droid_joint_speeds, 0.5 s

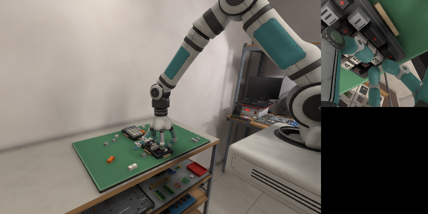R joints -20 34 111 3 41 -164, 498 164 36, -11 -1 -99, -99 -3 11, 20, tips 0 -16 129, 112 -36 129, 11 16 133, -11 15 133, -112 -37 129. Torso joints 698. Base. Camera -27 583 415, 76 -58 -27, -60 -80 4

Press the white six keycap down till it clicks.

[0.04, -0.03, -0.06, 0.01, 0.09, 0.05, 0.85, 0.000, -0.003, 0.002, 0.000, 0.000, 0.000, 0.000, 0.000, 0.000, 0.000, 0.000, 0.000, 0.000, 0.000, 0.000, 0.000, 0.000, 0.000, 0.000]
